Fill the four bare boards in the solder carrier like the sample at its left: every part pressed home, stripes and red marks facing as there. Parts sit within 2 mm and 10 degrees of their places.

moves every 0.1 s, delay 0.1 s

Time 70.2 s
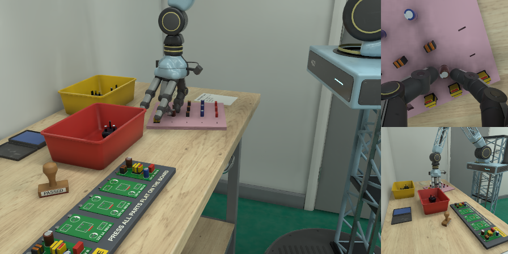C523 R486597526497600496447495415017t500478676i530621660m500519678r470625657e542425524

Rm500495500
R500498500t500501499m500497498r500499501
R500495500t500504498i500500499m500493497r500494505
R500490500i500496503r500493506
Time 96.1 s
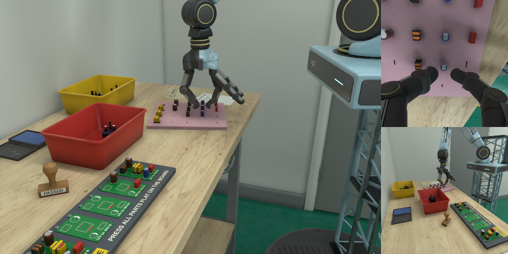C523 R510591524505600500600495496019t500478676i530625657m500520678r470622659e562422546

hold
hold
R501505500
R501510500
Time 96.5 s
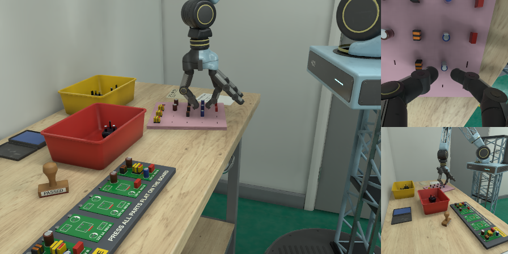C523 R510592524505600500600495496019t500478676i530625657m500520678r470622659e561422547

R500511500
R500508500
R500506500
R500504500
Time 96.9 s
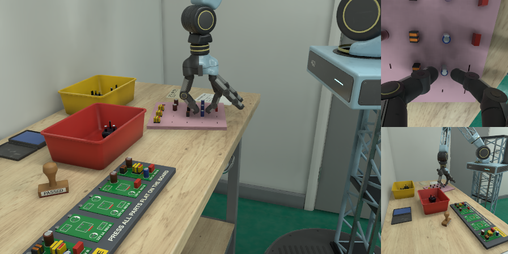C523 R510596524505600500600495496019t500478676i530625657m500520678r470622659e558425547

hold
hold
hold
Rt500503500m500497500r500503498
R500501500t500505500m500495500
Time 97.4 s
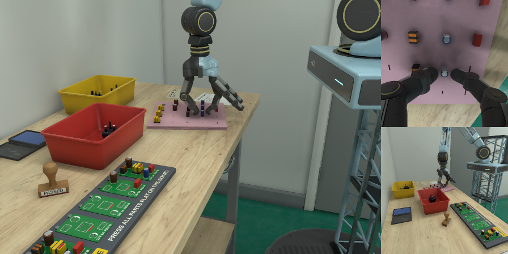C523 R510597524505600500600495496019t500478676i530625657m500520678r470622659e557425547

Rt500505500m500495500
Rt500505500m500495500
Rt500505500m500495500
Rt500502499m500496498r500499501
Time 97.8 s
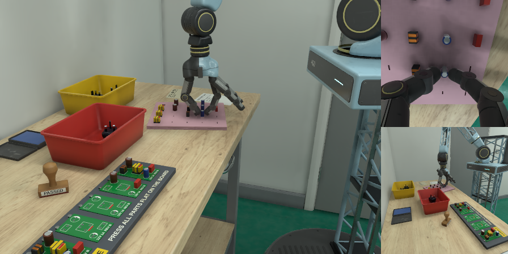C523 R510597524505600500600495496010t500483676i530625657m500515679r470624657e557426547

R500498500t500504498i500496504m500492496r500494505
R500496500i500493506r500493506
R500490500t500506498i500492507m500492497r500492506
R501485500i500492506r500492506
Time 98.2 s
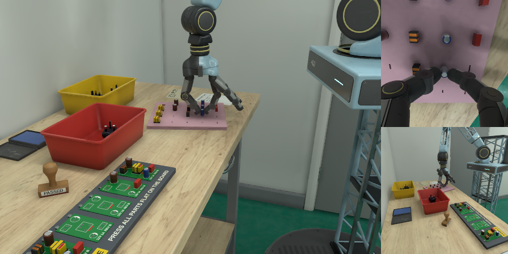C523 R510595524505600500600495496008t500483676i530618663m500514678r470619662e558425547

R501489500i500495504r500492506
Rt500505498r500492505
Ri500496502r500492505
Ri500498501r500492505
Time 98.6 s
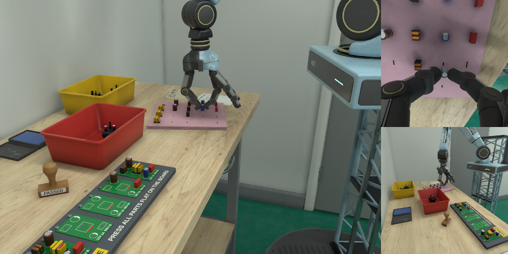C523 R510592524505600500600495496008t500483676i530612667m500514678r470609669e561423546

R500498499i500498501r500493504
R499490496i500495503
R497482491
R494483482500501500500
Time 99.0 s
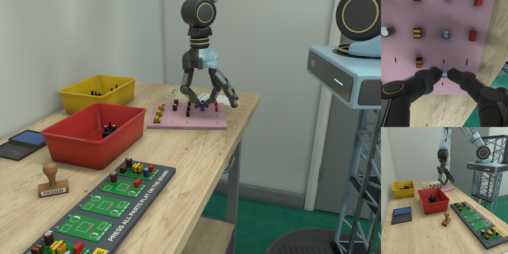C523 R510589523505600500600495496008t500483676i530607670m500514678r470601673e562422546

R490490473500502500500i500496502r500499501
R486494463500503499500
R485495456500504499500
R483496451500504500500i500497501
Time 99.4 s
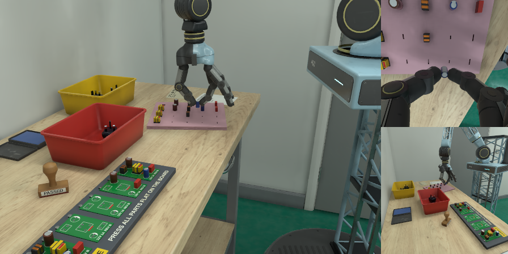C523 R505584510506600500600494492008t500483676i530603673m500514678r470601674e561419540

R482498449500503501500
R482499449499503500500
R482500450499504500500
R482500450500504500500
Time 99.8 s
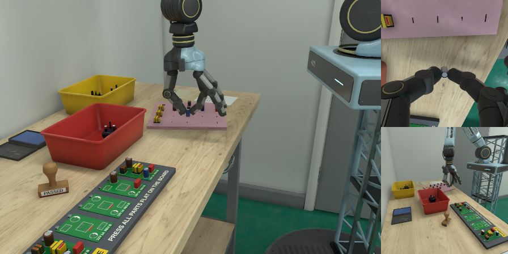C523 R497584487506600499599494487008t500483676i530600674m500514678r470600674e551421529

R483500449500503500500
R482500449499503501500
R481500450499504501500
R482499450500504500500
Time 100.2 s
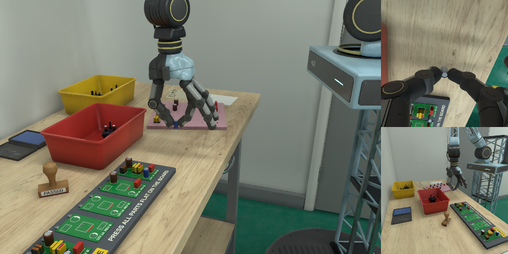C523 R489584465505600499598495481008t500483676i530600674m500514678r470600674e541424517

R482499449500504500500
R482500449499504501500
R482500450499503501500
R482501449499503500500
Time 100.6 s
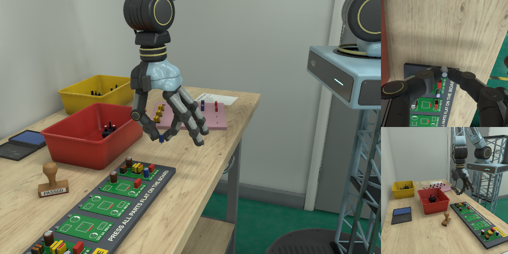C523 R481584443505600499597495475008t500483676i530600674m500514678r470600674e532429505

R482503449500504500500
R483505451500504501500
R484506454499503501500
R486507461499503501500
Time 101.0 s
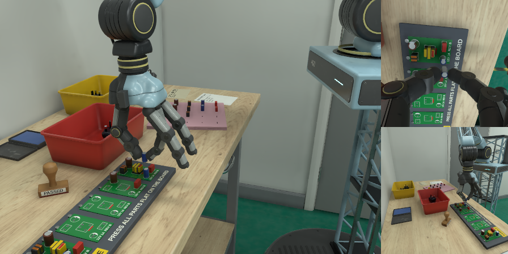C523 R474585421505600499595494470008t500483676i530600674m500514678r470600674e524437491

R489507469
R493505479500501501500
R496503488
R498502495
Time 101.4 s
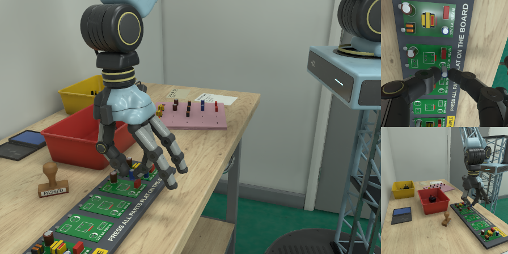C523 R470588409505600499594495468008t500483676i530600674m500514678r470600674e519443482

hold
hold
hold
hold
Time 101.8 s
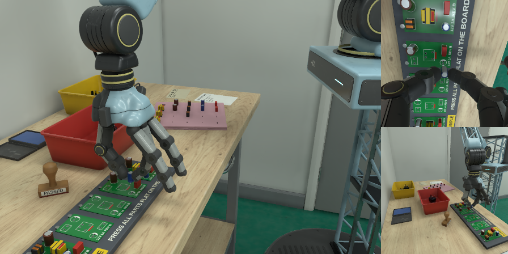C523 R469588408505600498594495468008t500483676i530600674m500514678r470600674e518444480

R500505500500501500500
R500511500
R500513500
R500511500
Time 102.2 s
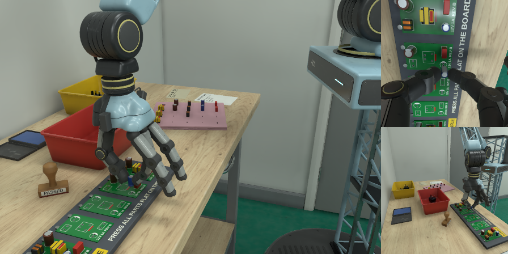C523 R469592408505600499594495467008t500483676i530600674m500514678r470600674e517445480

R500509500
R500507500
R500504500
hold
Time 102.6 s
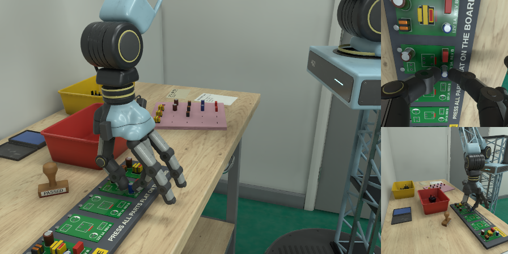C523 R469595408505600498594495467008t500483676i530600674m500514678r470600674e516448479

hold
R500501500t500507497i500502499m500489496r500501499
R500502500t500514494i500503498m500479491r500503498
R500504500t500521490i500501500m500468484r500501499
R500506500t500522490i500497502m500467483r500498501
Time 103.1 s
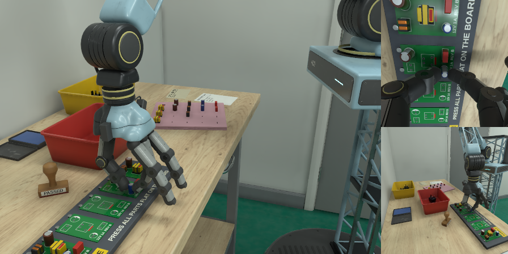C523 R469596408505600498594495467007t500484675i530601673m500514678r470601673e516448479

R500507500i500495503r500495502
R500508501i500495502m500467483r500495503
Ri500496502r500496502
hold
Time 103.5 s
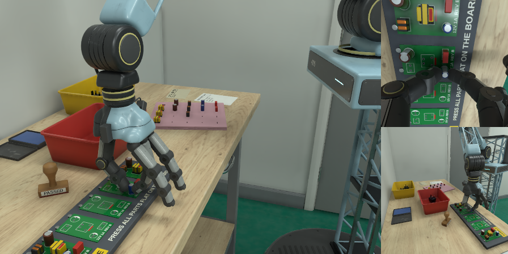C523 R469596408504600498594495467005t500485675i530598675m500514677r470598675e515448478

R500503500
R501498500
hold
R500499500
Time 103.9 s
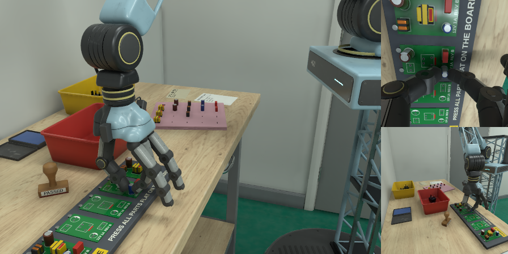C523 R469596408505600498594495467006t500485675i530595676m500513678r470596676e516448479

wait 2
Rt500511495m500483492
R500500500t500499500m500499500
Rm500501500
hold
R500499500t500500499
R500496500t500499500m500500499
R500493501t500497500m500503500
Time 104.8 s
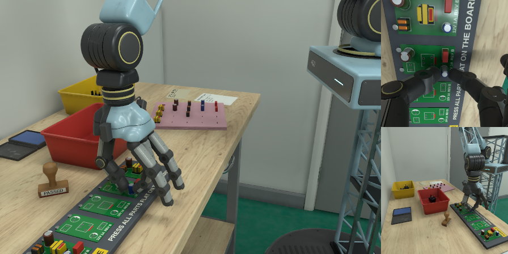C523 R469596408505600498594495467011t500482675i530595676m500516678r470596676e516448479

R501490502t500496500m500503500
R502485505t500498500
R503482510t500499500i500514492r500514492
R505485520500498500500t500499500i500519489m500501500r500520489
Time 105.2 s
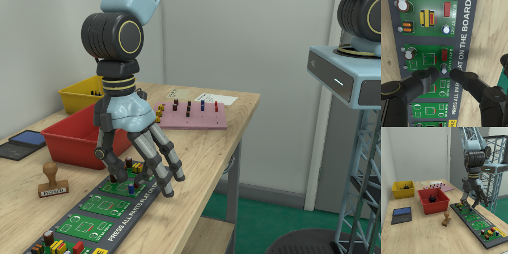C523 R470590409505600498594495467016t500479675i530596676m500519678r470596676e518445480

R507491530i500522486r500520488
R510495541500497500500i500516489r500515489
R513496550500496500500i500510492
R514497555500496500500r500506495
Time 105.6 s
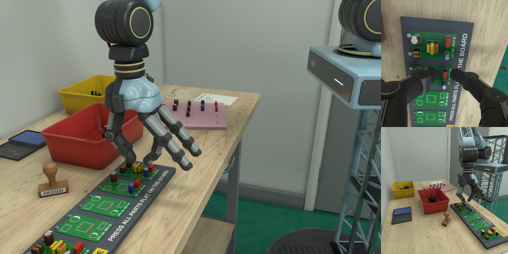C523 R473586424504600498596496471018t500479675i530621660m500519678r470620661e522438489

R514498556500496500500i500502498r500503497
R514500556500496500500i500505496r500502498
R514500556501496500500r500501499
R515500557501496499500i500503497r500504496
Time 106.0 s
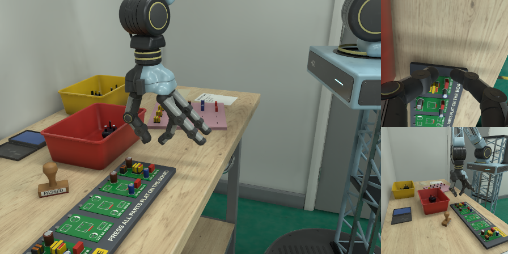C523 R479586449503600498597496477018t500478675i530623658m500519678r470621660e530431504

R514500556500496499500
R514500557500496500500
R514500557501496500500r500503497
R515500556501495500500r500503497
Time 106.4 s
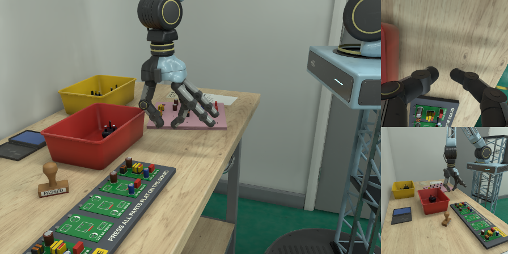C523 R485586473503600499598497483018t500478675i530625657m500519678r470622660e538427519

R514501556501496500500
R514502556501496500500
R514503556500496500500r500503497
R514506555500496500500
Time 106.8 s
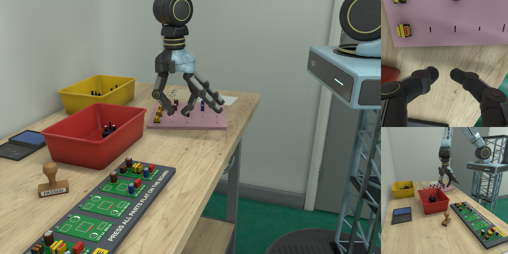C523 R492586498503600499599497490018t500478675i530625657m500519678r470621660e548424532

R513508552501496500500
R511509543501497500500r500503497
R509508534500498500500
R506507524
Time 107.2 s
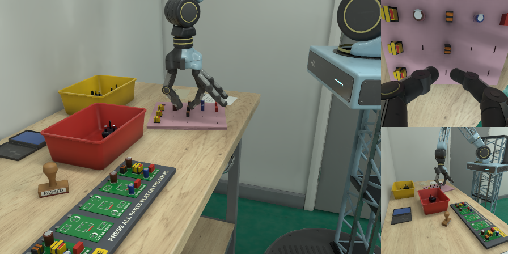C523 R497590519503600499600497495018t500478675i530625657m500519678r470620662e555425544

R503505514501499500500r500503497
R501502505
R500500501r500503497
Rr500503497
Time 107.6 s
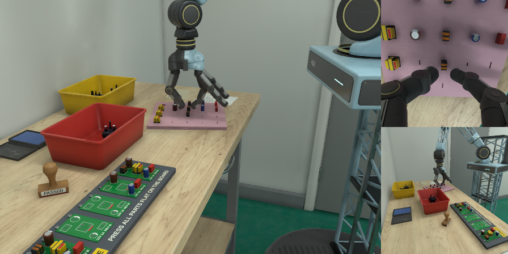C523 R498591524503600500600497496018t500478675i530625657m500519678r470618663e557426547

R500500500
R500501500
R500505500
R500510501500499500500r500506495
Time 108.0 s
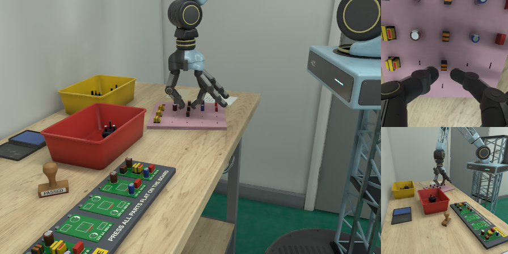C523 R498592524503600500600497496018t500478675i530625657m500519678r470616665e557426547

R500512500
R500510500
R500506500r500505496
R500504500r500505496
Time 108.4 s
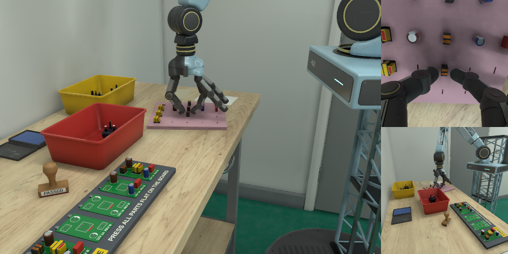C523 R498596525503600500600497497018t500478675i530625657m500519678r470618663e554429548

Rr500505496
Rr500504496
hold
Rr500503497
Rt500501500m500498500r500503497
Rt500504500m500495500
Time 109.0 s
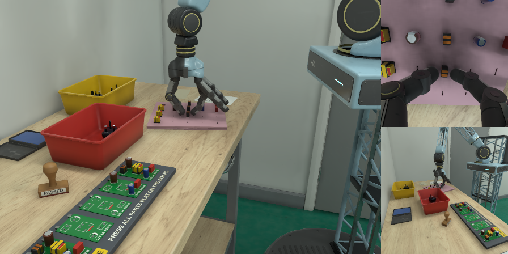C523 R498597525503600500600497497018t500478675i530625657m500519678r470621660e553429548

hold
Rt500504500m500495500
Rt500504500m500495500
Rt500504500m500498500
Rt500501499i500499501m500496498r500503497
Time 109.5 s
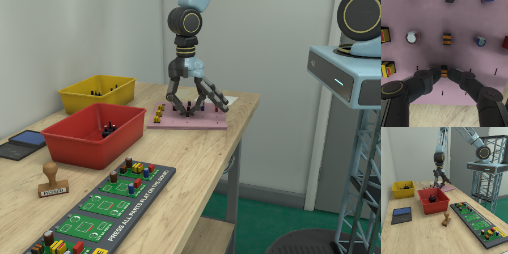C523 R498597525503600500600497497008t500483676i530625657m500514679r470621661e553429548

R500501500t500503498i500493506m500492496r500500499
Rr500496503
Rt500505499i500492506r500495504
Rt500505499i500492506m500493498r500497502
